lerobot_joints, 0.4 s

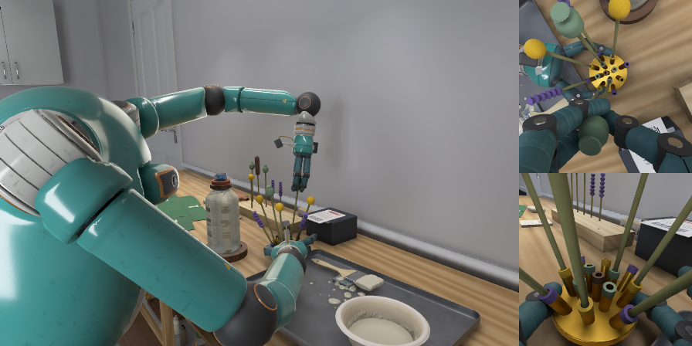R joints 58 17 -63 75 112 -10 14, 478 216 34, 26 94 -21, 96 -23 14, 86, tips 0 -51 148, 12 76 146, -12 28 147. L joints 102 66 -83 81 -66 88 118, 516 246 192, -18 -14 -97, 12 98 -17, 0, tips 0 3 140, 12 -4 144, -12 -4 143. Torso joints 456. Base. Camera 211 -711 447, 20 96 -21, 98 -21 -3
{"right_j1.pos": 58.1, "right_j2.pos": 16.8, "right_j3.pos": -63.5, "right_j4.pos": 75.2, "right_j5.pos": 111.5, "right_j6.pos": -10.2, "right_j7.pos": 14.0, "right_grip.pos": 68, "right_thumb_x.pos": 0.0, "right_thumb_y.pos": -51.2, "right_thumb_z.pos": 148.0, "right_index_x.pos": 11.5, "right_index_y.pos": 75.8, "right_index_z.pos": 145.6, "right_middle_x.pos": -11.5, "right_middle_y.pos": 28.2, "right_middle_z.pos": 147.2, "left_j1.pos": 102.0, "left_j2.pos": 66.0, "left_j3.pos": -83.2, "left_j4.pos": 81.2, "left_j5.pos": -65.9, "left_j6.pos": 88.5, "left_j7.pos": 117.8, "left_grip.pos": 0, "left_thumb_x.pos": 0.0, "left_thumb_y.pos": 2.8, "left_thumb_z.pos": 140.3, "left_index_x.pos": 11.5, "left_index_y.pos": -3.7, "left_index_z.pos": 143.5, "left_middle_x.pos": -11.5, "left_middle_y.pos": -3.9, "left_middle_z.pos": 143.0, "t1.pos": 455.7, "forward.pos": 0.0, "left.pos": 0.0, "turn_left.pos": 0.0}

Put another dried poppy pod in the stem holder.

{"right_j1.pos": 58.2, "right_j2.pos": 16.8, "right_j3.pos": -63.6, "right_j4.pos": 75.1, "right_j5.pos": 111.6, "right_j6.pos": -10.3, "right_j7.pos": 14.1, "right_grip.pos": 56, "right_thumb_x.pos": 0.0, "right_thumb_y.pos": -46.0, "right_thumb_z.pos": 148.6, "right_index_x.pos": 11.5, "right_index_y.pos": 75.9, "right_index_z.pos": 145.5, "right_middle_x.pos": -11.5, "right_middle_y.pos": 16.2, "right_middle_z.pos": 143.5, "left_j1.pos": 102.0, "left_j2.pos": 66.0, "left_j3.pos": -83.1, "left_j4.pos": 81.1, "left_j5.pos": -65.8, "left_j6.pos": 88.5, "left_j7.pos": 117.7, "left_grip.pos": 8, "left_thumb_x.pos": 0.0, "left_thumb_y.pos": 15.4, "left_thumb_z.pos": 142.4, "left_index_x.pos": 11.5, "left_index_y.pos": -17.4, "left_index_z.pos": 144.6, "left_middle_x.pos": -11.5, "left_middle_y.pos": -16.8, "left_middle_z.pos": 144.2, "t1.pos": 455.7, "forward.pos": 0.0, "left.pos": 0.0, "turn_left.pos": 0.0}
